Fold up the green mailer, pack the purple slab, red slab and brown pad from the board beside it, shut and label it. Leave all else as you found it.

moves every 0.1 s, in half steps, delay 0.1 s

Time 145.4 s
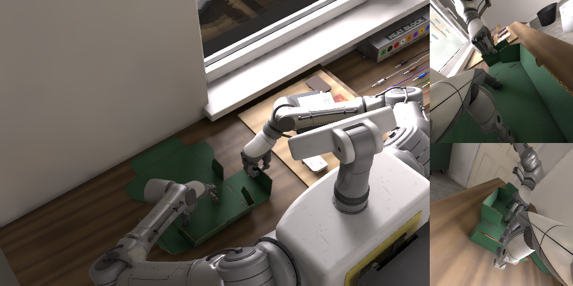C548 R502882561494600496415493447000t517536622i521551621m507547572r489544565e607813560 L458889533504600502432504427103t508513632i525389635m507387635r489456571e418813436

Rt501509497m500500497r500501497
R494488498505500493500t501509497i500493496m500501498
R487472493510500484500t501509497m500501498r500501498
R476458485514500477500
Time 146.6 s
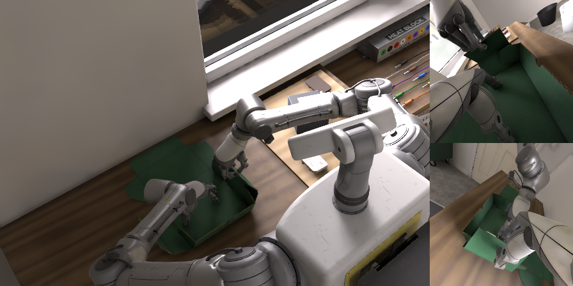C548 R484866548512599508416514448000t517536622i520553623m507548568r489546560e584809565 L458889533504600502432504427103t508513632i525389635m507387635r489456571e418813436

R550506539
R561510545493500508500
R544512532487500519500e569496497
R530514523486500523500
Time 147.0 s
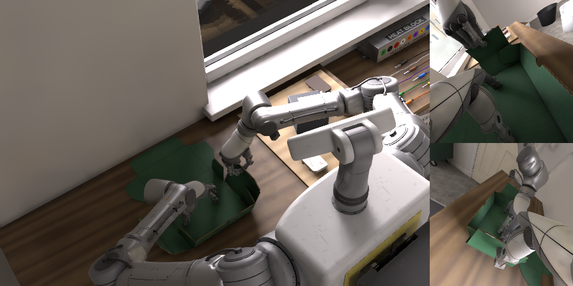C548 R492867554508600505415509448000t517537622i521551621m507549568r488547560e596807565 L458889533504600502432504427103t508513632i525389635m507387635r489456571e418813435

R527514520485500524500
R527514520483500524500
R527514520483500524500
R518510515490500516500
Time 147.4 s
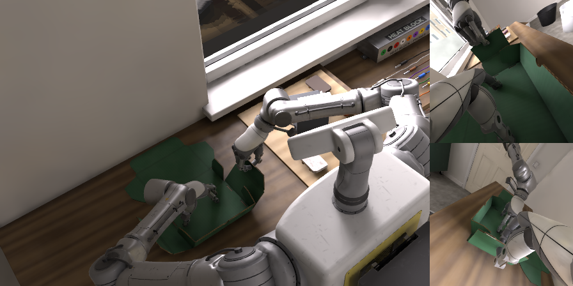C548 R497869558490599494415488448000t517537622i521551621m507549568r488547560e608809562 L458889533504600502432504427103t508513632i525389635m507387635r489456571e418813436

R506504506495500507500 Lm497499501
hold
hold
R499498502t501507498i501493496
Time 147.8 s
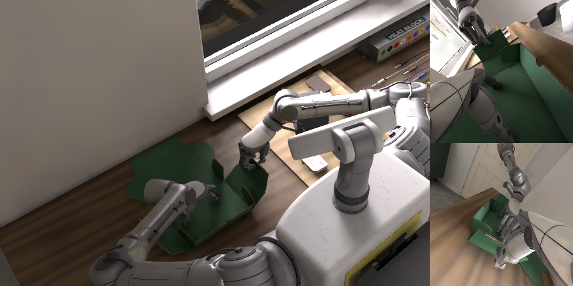C548 R499870559485598490416482448000t517537622i521551621m507549568r488547560e609810561 L458889533504600502432504427103t508513632i525389635m507387635r489456571e418812436

R499498502t500503499i500497498
R499496502t500499500i501500500
R499490502i501500500
R501464503i500501500
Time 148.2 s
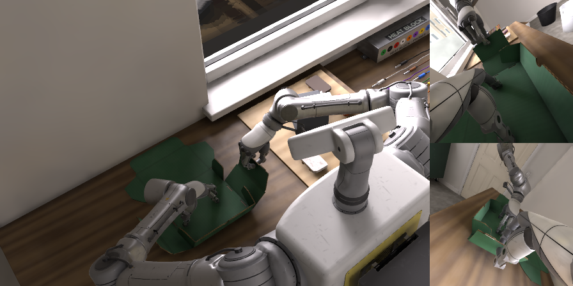C548 R499870559485598490416482448000t517535622i521552622m507549568r488547560e610809562 L458889533504600502432504427103t508513632i525389635m507387635r489456571e418812436

R499440508t500499500
R473450522504498495500t500498499i500502500 Lm497499502
R440476538505498491500t499494500i499507501m500499503r500499503
R419494544506498489500t498491500i498514501m500499507r501498506
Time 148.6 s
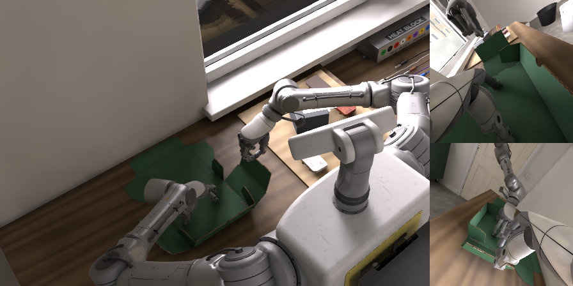C548 R496860562487599492416485447001t517534622i521553622m507549568r488547560e603805565 L458889533504600502432504427103t508513632i525389635m507387635r489456571e418813436

R417506543508498490500t498489500i497518501m500498508r501497507
R422524534508498490500t499492500i498514501m499499508r500498507
R425542527508498490500t499496500r500499505
R429554520508498490500t500500501i499503500
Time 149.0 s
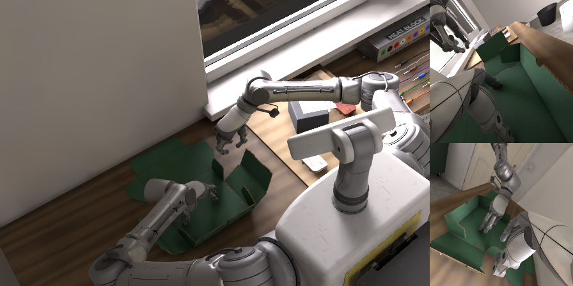C548 R480863570495600496416493446021t515523622i518572623m507546578r489543569e582805566 L458889533504600502432504427103t508513632i525389635m507387635r489456571e418813436

R438558514508498490500t500502500m500501502
R461538508
R484516503504500499500t500503500m500500501
hold
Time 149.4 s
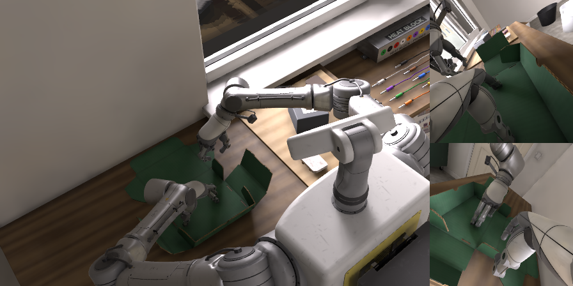C548 R469871573500600499417500444021t515524622i517574623m507547580r489543571e570807564 L458889533504600502432504427103t508513632i525389635m507387635r489456571e418812436

Rt500503500
hold
Rt500502500
R499508502r500500501
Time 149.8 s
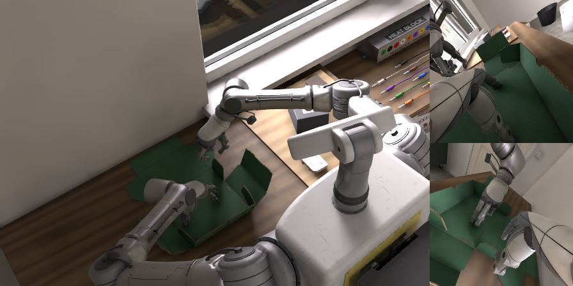C548 R469872573500600500417500445017t516527622i517574623m507547580r489543571e570807564 L458889533504600502432504427103t508513632i525389635m507387635r489456571e418813436

R499522504
R497532503
R497534501
R497532501
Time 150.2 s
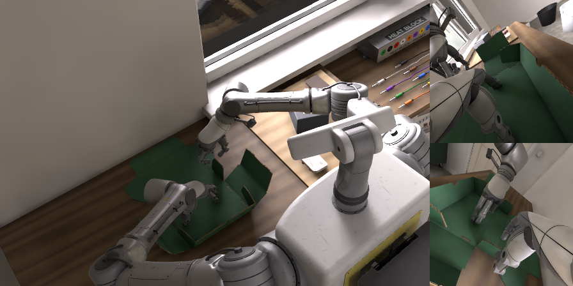C548 R469877573500600500417500445017t516528622i517574623m507547580r489543572e569810562 L458889533504600502432504427103t508513632i525389635m507387635r489456571e418813436

R497532501
R497526501
R497514501
hold
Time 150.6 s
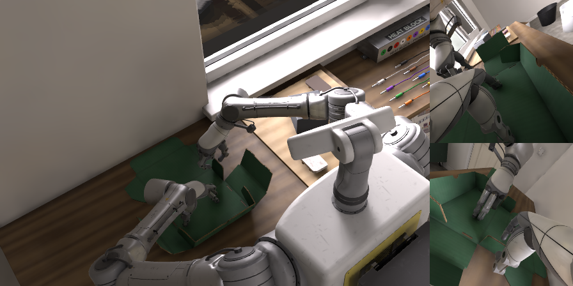C548 R469882573500600500417500445017t516528622i517574623m507547580r489543572e567812561 L458889533504600502432504427103t508513632i525389635m507387635r489456571e418812436

hold
hold
Lm496500502
hold
R501500503
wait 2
Lm497500502
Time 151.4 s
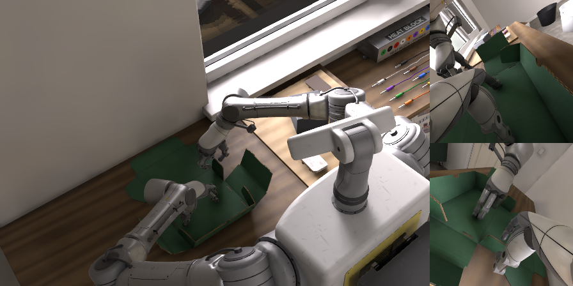C548 R469882573500600500417500445017t516528622i517574623m507547580r489543572e568812561 L458889533504600502432504427103t508513632i525389635m507387635r489456571e418812436

hold
Rt500502500i500499500
Rt501505500i501495500
hold
Rt501505500i501495500
Rt501505500i500495500
Rt501505500i500495500
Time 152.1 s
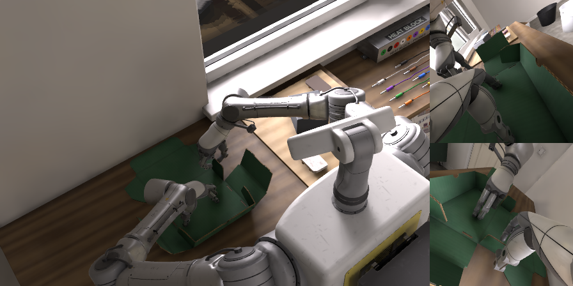C548 R469882573500600500417500445008t517533622i518569624m507547580r489543572e568812561 L458889533504600502432504427103t508513632i525389635m507387635r489456571e418812436

Rt501505500i500495500
Rt501505500i501495500
Rt501505500i501495500
Rt501505500i501495500
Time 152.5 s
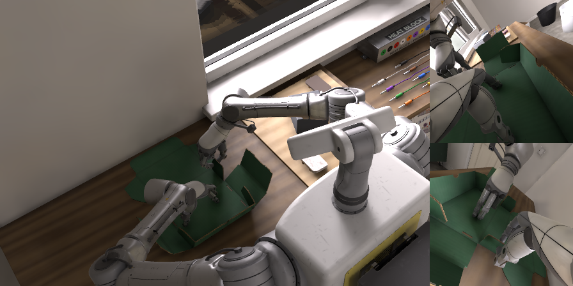C548 R469882573500600500417500445000t518540622i519563624m507547580r489543572e568812561 L458889533504600502432504427103t508513632i525389635m507387635r489456571e418812436

Rt501505500i500495500
Rt501504500i500495500
Rt500502499i500497499
Rt501508496i502492495m500500498r500500497
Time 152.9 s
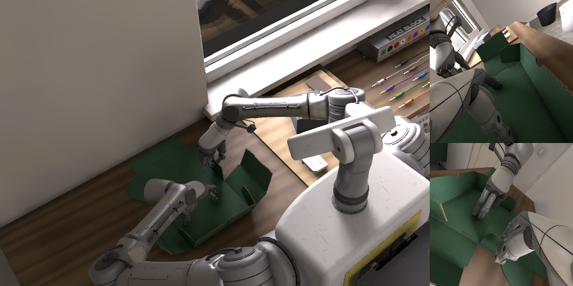C548 R469881573500600500417500445000t518543623i519559625m507547580r489543572e568812561 L458889533504600502432504427103t508513632i525389635m507387635r489456571e418812436

Rt501513494i502487492m500500496
Rt502515493i503486491r500500497
Rt501515493i503486492m500500497r500500497
Rt501515493m500500497r500500497
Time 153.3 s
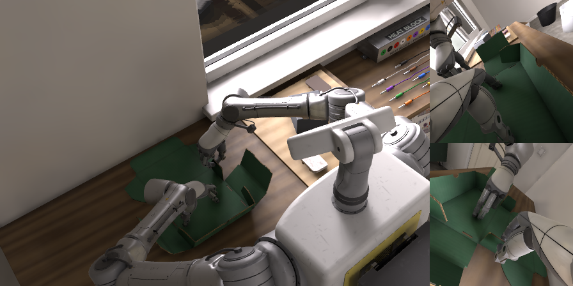C548 R469882573500600500417500445000t519544622i519558623m507547576r489543568e568812561 L458889533504600502432504427103t508513632i525389635m507387635r489456571e418812436

Rt501515493m500500497r500500497
Rt501515493m500500497r500501497
Rt501515493m500500497r500501497
R500500500t501515493m500500497r500501497e499494504
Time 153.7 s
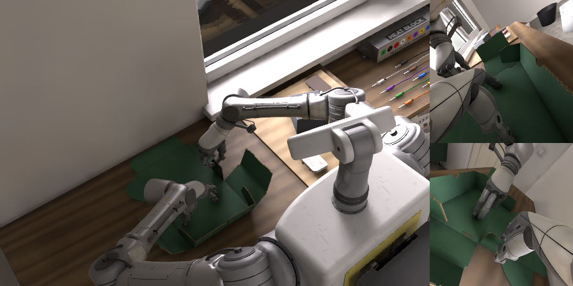C548 R469882573500600500417500445000t519544622i519558623m507547572r489544564e568812561 L458889533504600502432504427103t508513632i525389635m507387635r489456571e418812436

R505496493502500501500t501515493m500500497r500501497
R509490486t501515493m500501497
R514486477503500503500t501515494r500501499
R521486471505500504500t501515494m500501499r500502499
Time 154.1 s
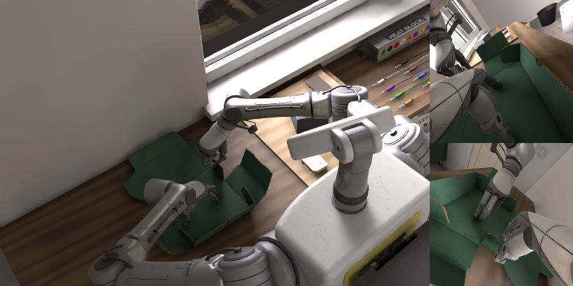C548 R470880571498600502417500445000t519545622i519558623m507548568r489545561e572811562 L458889533504600502432504427103t508513632i525389635m507387635r489456571e418813436

R525488466505500504500t501515494m500501499
R526494462505498504500t501515493 Lm497500501
R527500459507498505500t501514493
R527506459507500505500t501514493
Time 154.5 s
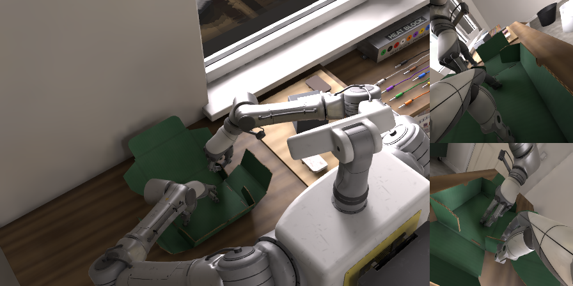C548 R475878564495600508417500444000t519545622i519558623m507549568r489547560e582812563 L458889534504600502432504427103t508513632i525389635m507387635r489456571e418812436

R528514461505500504500t501514493 Lm497500502
R526520462505500504500t501514493
R522524467t501514494
R518526472t501514494
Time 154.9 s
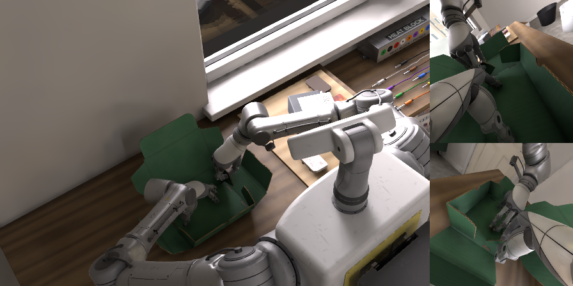C548 R480880557492599512417500445000t519545622i519558623m507549568r489547560e589816561 L458889533504600502432504427103t508513632i525389635m507387635r489456571e418813436

R514522479t501514494
R509520486t501514493
R508518490t501515493
R505520491t501514493
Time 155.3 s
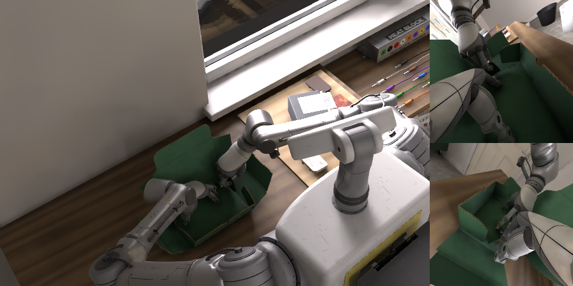C548 R483883554492599512417500445000t519545622i519558623m507549568r489547560e591818559 L458889533504600502432504427103t508513632i525389635m507387635r489456571e418813436

R504520495t501514494
R501518498t501514494
R499516502t501515494
Rt501515494
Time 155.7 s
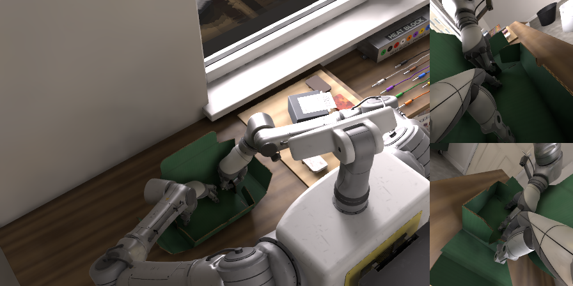C548 R483885553492599512417499445000t519544622i519558623m507549568r489547560e591819559 L458889533504600502432504427103t508513632i525389635m507387635r489456571e418813436

Rt501515494
Rt501515494 Lm497500503
Rt501515494 L497498501498500499500
Rt501515494 L499474497496500499500
R502512501t500515494 L499446497496498499500m499502501
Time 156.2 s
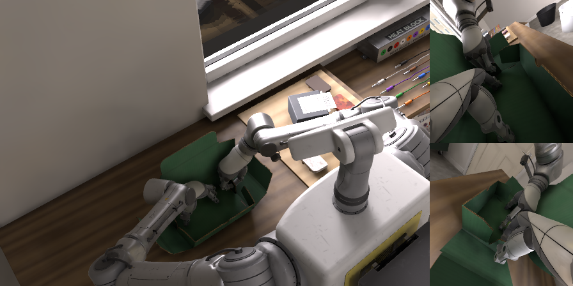C548 R482886554492599511417499445000t519544622i520558622m507549567r489547560e591819559 L458888534504600501431504427102t509507633i525389635m504387638r489456571e417811436

Rt502515494 L501420490498494499500t500502500m502501498
Rt502515494 L501408485500488500500t499504500m503500498
Rt502515494 L500430481502476501500m502499498
Rt502515494 L497460478504468501500
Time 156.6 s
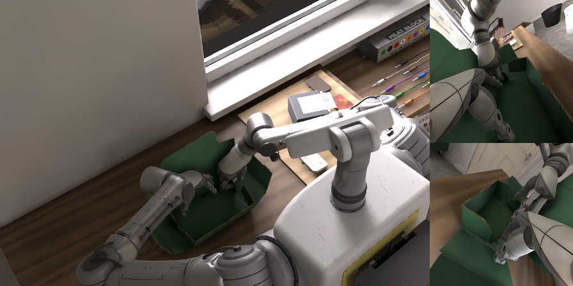C548 R482885554492599511417500445000t519544622i520558622m507549567r489547560e592819559 L457871531504600502439504421103t509510633i525389635m506387636r489456571e412806430

Rt502515494 L499482474504464499500
Rt502515494 L499490474506462500500
Rt502515494 L499496474506462500500
Rt502515494 L499498474506462502500
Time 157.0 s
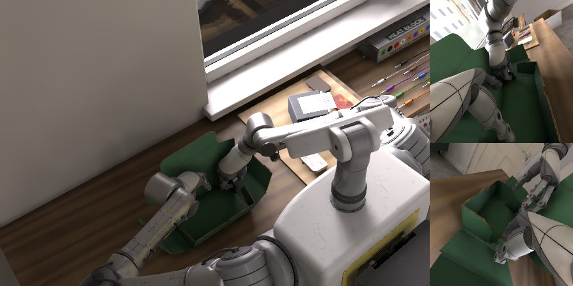C548 R482885554492599511417500445000t519544622i520558622m507549567r489547560e592819559 L456868526503600506462507408103t509510633i525389635m507387635r489456571e413814418

Rt502515494 L499500474504462501500
Rt502515494 L499500474504462501500
Rt502515494 L498500476506462502500
Rt502515494 L498500476506462502500
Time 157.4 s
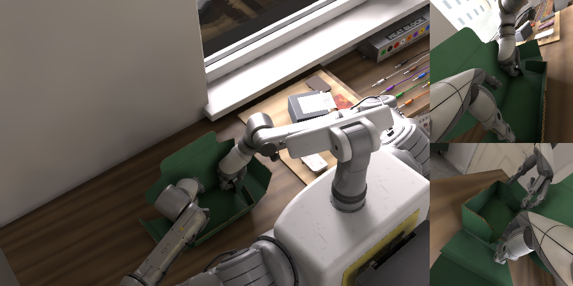C548 R482885554492599511417499445000t519544622i520558622m507549567r489547560e592819559 L455868521500599510489510401103t509510633i525389635m507387635r489456571e420825409

Rt502515494 L499500474506464502500
Rt502515494 L499500474506464502500
Rt502515494 L500500477506462502500e541542480
Rt502515494 L500500477504462501500e543540486
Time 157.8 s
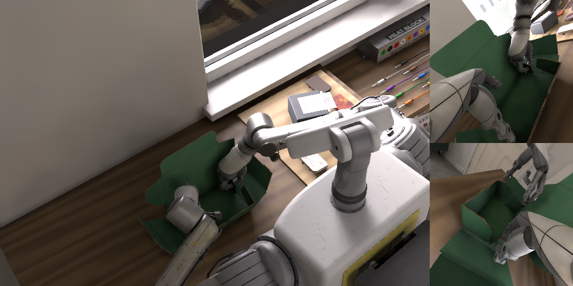C548 R482885554492599511417500445000t519544622i520558622m507549567r489547560e592819559 L455867516496599514516514402103t509510633i525389635m507387635r489456571e429835403

Rt502515494 L499500474504462501500e544540488
Rt502515493 L499500474504462501500
Rt502515493 L500500477504462501500
Rt502515494 L500500477503462503500
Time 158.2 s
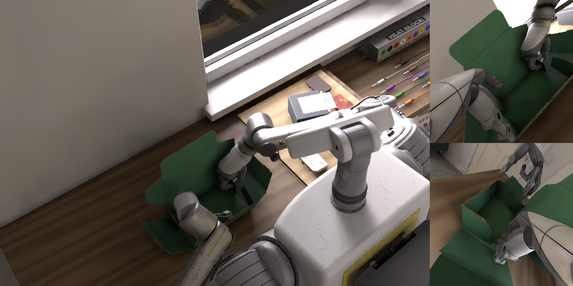C548 R482885554492599511417500445000t519544622i520558622m507549567r489547560e592819559 L454867511492598516542518411103t509510633i525389635m507387635r489456571e438843400

Rt502515494 L500502477503462503500
Rt502515494 L500504477504464501500
Rt502515494 L500506477504464501500
Rt502515494 L497512480503464503500e545524505
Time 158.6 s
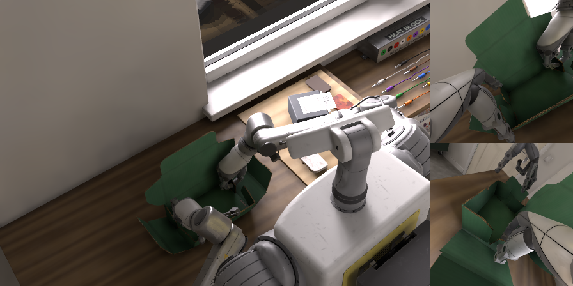C548 R482885554492599511417499445000t519544622i520558622m507549567r489547560e592819559 L453867506487598516565521427103t509510633i525389635m507387635r489456571e449850400

Rt502515494 L494534487503468503500e539520503
Rt502515494 L492550497502476501500e532516501
Rt502515494 L488540509500486500500e516510510
Rt502515494 L484516520498496499500
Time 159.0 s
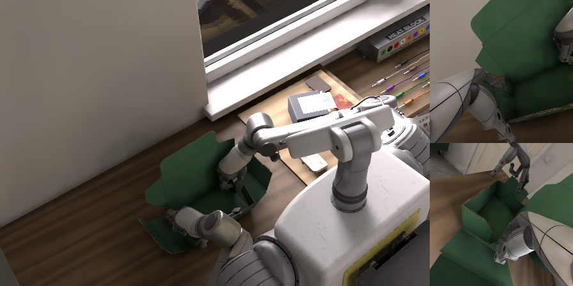C548 R482885554492599511417499445000t519544622i520558622m507549567r489547560e592819559 L451875506484597515577522440103t509510633i525389635m507387635r489456571e455853400

Rt502515494 L481504525497500497500
Rt502515493 L482504526
Rt502515493 L484506520
Rt502515494 L488508515
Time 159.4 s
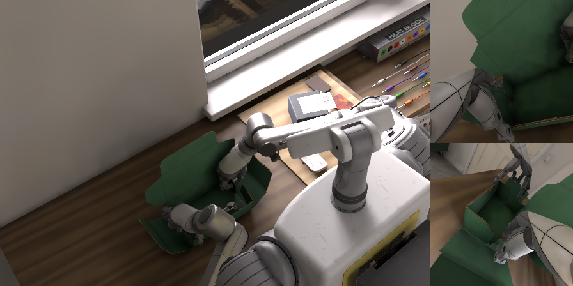C548 R482885554492599511417499445000t519544622i520558622m507549567r489547560e592819559 L447876511485598514577520440103t509511633i525389635m507387635r489457571e454853405

Rt501515494 L493512508500500500500
Rt501515494 L499514502
Rt502515494 L501516498t500498501
Rt502515494 L501516498
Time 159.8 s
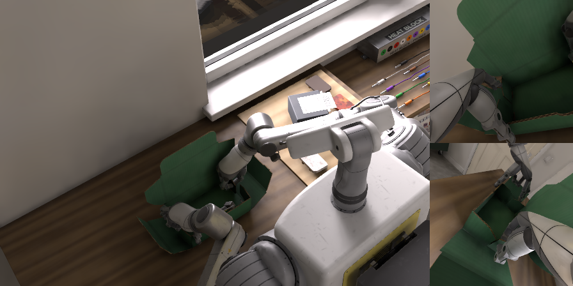C548 R482885554492599511417499445000t519544622i520558622m507549567r489547560e592819559 L446878512485598514577521440103t509511633i525387635m507387635r489456571e454853405

Rt502515494 L500514500i501500500
Rt502515493
Rt502515493 Lt500498501i503501501
Rt501515494 Li503502501
Rt501515494
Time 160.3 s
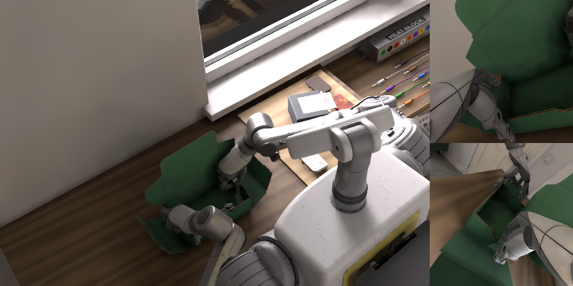C548 R482885554492599511417500445000t519544622i520558622m507549567r489547560e592819559 L446879512485598514578521440103t509511633i524386634m507387635r489457571e454853405

Rt501515494 L504506501t500498501i504503501
Rt501515493 L504508501
Rt501515493 Li504504501
Rt501515494
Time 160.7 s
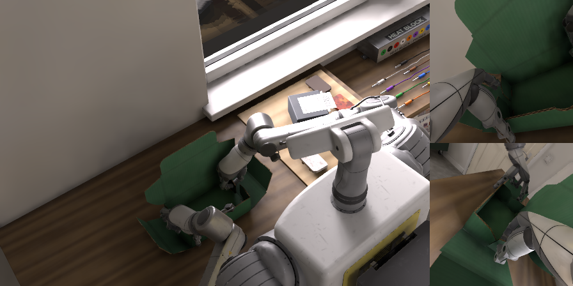C548 R483885554492599511417500445000t519544622i520557622m507549567r489547560e592819559 L446880512485598514578521440103t509510633i525386634m507387635r489456571e455853405

Rt501516494 Li504505502
Rt501516494
Rt501516493 Li504506502
Rt501515493 L504506501
Rt501515493 L504508501
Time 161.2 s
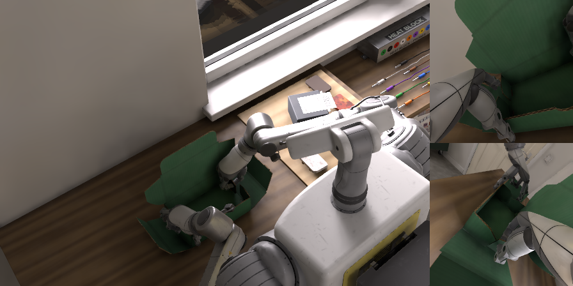C548 R483885554492599511417500445000t519544622i520558622m507549567r489547560e592819559 L446880512485598514578521441103t509509633i525386634m507387635r489457571e455853405

Rt501516494 Li503506502
Rt501516494
Rt501516494 Li503507502
Rt501516493
Rt501512495i502490495 Lt500499500
R503508499t500504499i500496499
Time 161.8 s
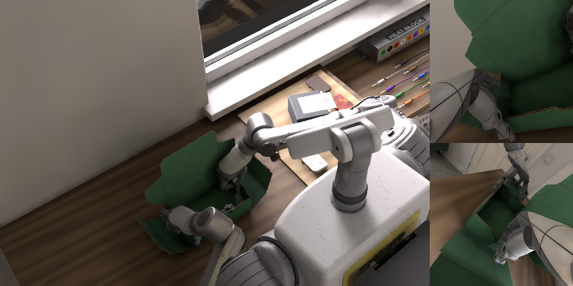C548 R483885554492599511417500445000t519544622i520558622m507549567r489547560e592819559 L446881512485598514578521441103t509510633i525387634m507387635r489456571e455853404

R503504499t500499500i500501500 Lt500500499i504507502
R503502499 L506504500
R503500499t500499500i500501500
R503496499i500501500 Lt500499500i499499500
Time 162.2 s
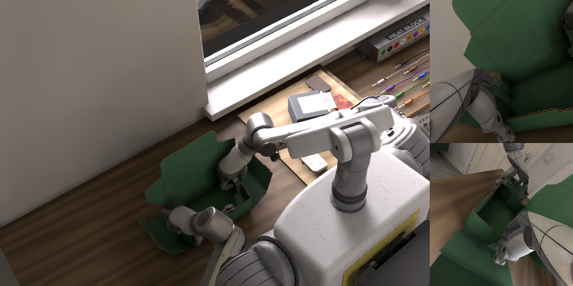C548 R483886554492599511417500445000t518542622i520559623m507549567r489547560e592819559 L446881512485598514577520440103t509510632i529393636m507387635r489456571e455853404

R503490499t500498500i500503500 L501498498t500498501i497495499
R503458497t499493500i499507500m500500502r500498503 Lt500497501i497495499
R509424499497500501500t498488500i498510501m500498508r500497507 Lt501496501
R527410503495498502500i498509501m500499507r500497507 Lt500497501
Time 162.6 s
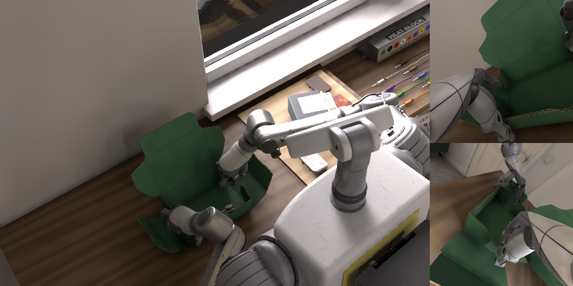C548 R484877554492599511417499445006t517535622i519566623m507548570r489545563e594816561 L446881512485598514577520440103t509507633i526388635m507387635r489457571e455853404

R547414506490498505500t499495500m500500507r500499506 Lt500501500
R563426514487498506500m500500506r500500504 Lt499504500
R575442522485500507500r500500503
R582464533485500507500
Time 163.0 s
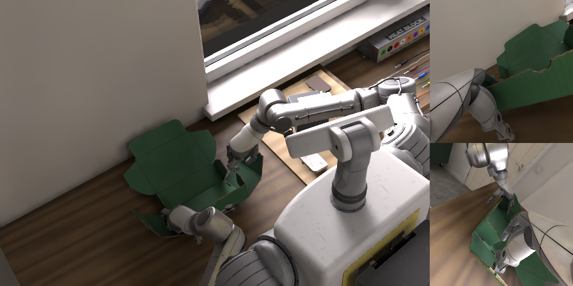C548 R495862556487599503417491444013t516530622i518571624m507547579r489544570e608805564 L446881512485598514577520440103t509510633i526388635m507387635r489456571e455853404

R584486544482498509500m500500501
R585502553483498507500r500500501
R582510556485500507500
R582514556485500507500
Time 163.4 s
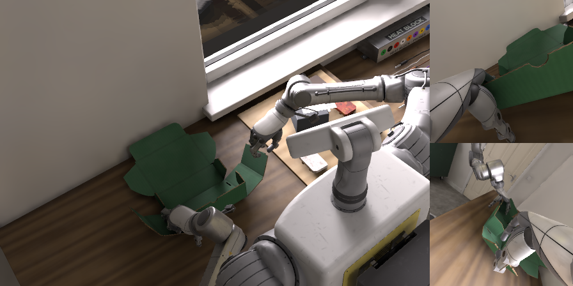C548 R513861567481598492419480446013t516530622i518571624m507547580r489544571e622800562 L446881512485598514577520440103t509510633i526388635m507387635r489457571e455853404

R577514553485498505500
R548508532492498504500
R516504510
hold
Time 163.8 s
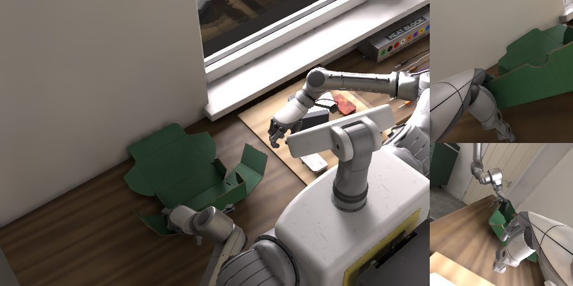C548 R523863574478596485420473446013t516530622i518572624m507547580r489544571e628800559 L446881512485598514577520440103t509510633i526388635m507387635r489457571e455853404

R499498497 Lm501501500
hold
R501498498
R501498496
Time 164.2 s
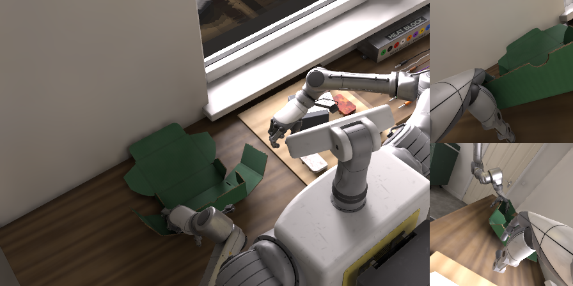C548 R523863574478597485420474446013t516530622i518572624m507547580r489544571e628800560 L446881512485598514577520440103t509510633i526388635m507388635r489457571e455853404

R502496494 Lm499500500
hold
hold
R499498497
hold
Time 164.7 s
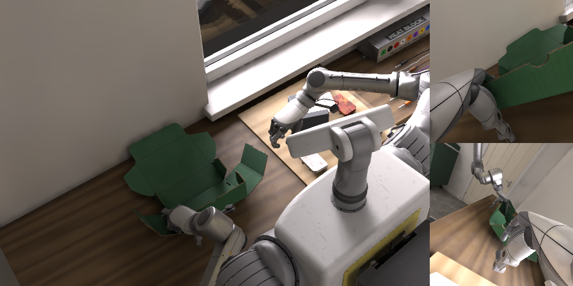C548 R523863573478597485420474446013t516530622i518572624m507547580r489544571e628800559 L446881512485598514577520440103t509510633i526388635m506388635r489457571e455853404

Rt500500501i500501501m500500501
Rt498494506i499509507m499501507
Rt496481512i502523513m498512534 Lm501499500
Rt494467510i503530510m498540550
Rt494468504i506526503m500555544
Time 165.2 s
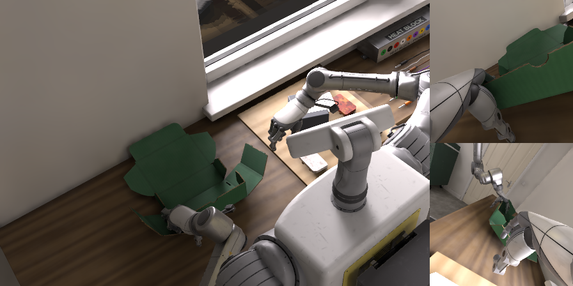C548 R523863573478597485420474446050t512511634i519595636m505559615r489544571e628800559 L446881512485598514577520440103t509510633i526388635m507387635r489457571e455853404

Ri507516499m502551520
Ri505508499m502527503
Rt500497499i503504499m501513499
hold
